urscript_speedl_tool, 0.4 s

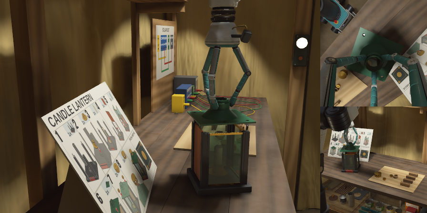R 154 178 838, 0 100 0, -100 0 -1, 42, tips 0 -27 198, 24 16 199, -23 15 199. Camera 402, 0 22 98, 100 0 0

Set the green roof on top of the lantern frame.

speedl(in_tool([0.001, -0.001, 0.016, 0.00, 0.00, 0.00]), a=5)
rq_move(215)
set_thumb([0.000, 0.000, 0.000])
set_index([0.000, 0.000, 0.000])
set_middle([0.000, 0.000, 0.000])
